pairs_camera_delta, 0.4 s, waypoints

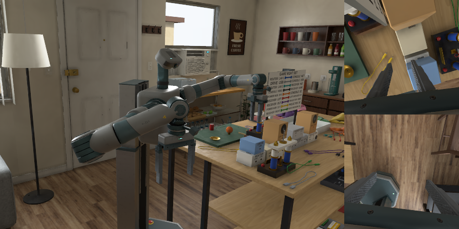R 11 227 1069, -3 97 24, -82 11 -56, 128. L 538 31 1855, -2 97 24, 50 22 -84, 48. Base. Camera 712, 3 -97 -24

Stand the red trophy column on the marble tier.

R: position x=+0 y=-1 z=+0 rotation rx=-0.1 ry=+0.0 rz=+0.1 | L: position x=-67 y=+3 z=+164 rotation rx=+0.4 ry=-9.7 rz=-1.6 | base forward=+0 left=+0 turn_left=+0.0
